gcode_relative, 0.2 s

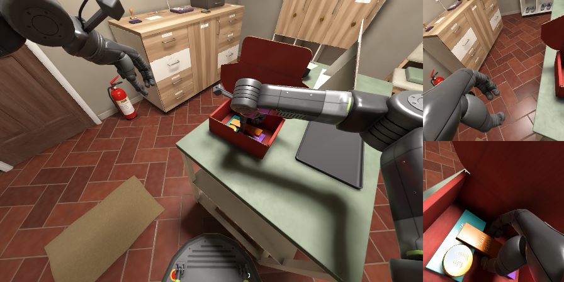R 572 -137 36, 0 0 -100, 80 -60 0, 45, tips 14 17 125, 24 77 125, 7 77 125, -10 40 66, -21 39 59. L 548 194 219, 1 -26 -96, -100 -1 -1, 31, tips 15 -23 125, 24 -70 125, 6 -70 126, -10 -41 66, -21 -39 59. Base. Head 0 41. Camera 168 1 443, 62 0 -78, 1 -100 0

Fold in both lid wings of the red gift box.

T1 G91 G1 X0.0 Y-0.3 Z8.9 A0.0 B0.0 C0.0 S45.5
T2 G91 G1 X0.1 Y-2.3 Z0.7 A0.0 B0.0 C0.0 S31.8
